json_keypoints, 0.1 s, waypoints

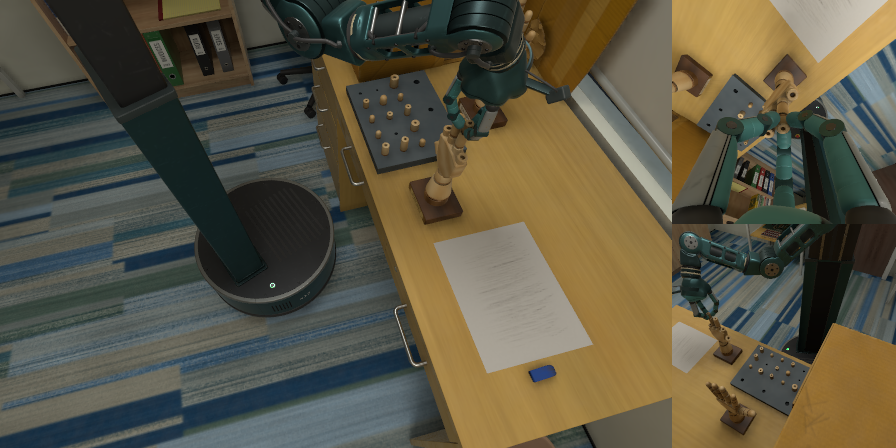R 306 -471 1023, 3 8 -100, -99 12 -2, 10, tips 0 -14 152, 10 6 152, -12 7 152. Base. Camera -136 -719 1512, 26 41 -87, 81 -59 -3
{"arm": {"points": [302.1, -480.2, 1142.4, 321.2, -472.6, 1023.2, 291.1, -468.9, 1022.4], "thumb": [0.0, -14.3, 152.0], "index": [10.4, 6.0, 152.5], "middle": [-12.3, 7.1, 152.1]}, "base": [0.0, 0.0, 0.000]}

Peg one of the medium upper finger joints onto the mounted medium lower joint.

{"arm": {"points": [302.7, -480.6, 1140.4, 316.8, -472.4, 1021.1, 296.9, -470.0, 1020.6], "thumb": [0.0, -7.9, 149.0], "index": [1.2, -0.1, 147.3], "middle": [-3.2, 2.0, 147.1]}, "base": [0.6, 0.0, 0.000]}
